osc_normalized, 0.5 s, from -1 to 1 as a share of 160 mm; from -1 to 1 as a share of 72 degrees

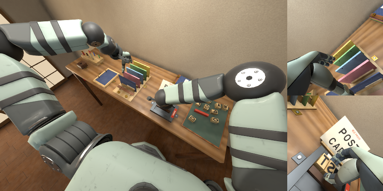R 447 13 36, -1 3 -100, 98 -20 -2, 29, tips 13 17 105, 20 59 105, 5 60 105, -9 36 47. L 508 291 205, 0 0 -100, -100 0 0, 81, tips 13 10 103, 18 -89 104, 3 -89 105, -11 -90 102. Base. Camera 119 29 592, 50 20 -84, 37 -93 0

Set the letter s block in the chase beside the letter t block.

[0.013, 0.008, -0.003, 0.000, 0.000, 0.000, 0.21, -0.008, -0.087, 0.014, 0.010, 0.049, 0.012, 0.002, 0.044, 0.011, 0.000, 0.000, 0.000, 0.000, 0.000, 0.000, 0.000, 0.000, 0.000, -1.00, 0.000, 0.000, 0.000, 0.000, 0.000, 0.000, 0.000, 0.000, 0.000, 0.000, 0.000, 0.000, 0.000, 0.000, 0.000]
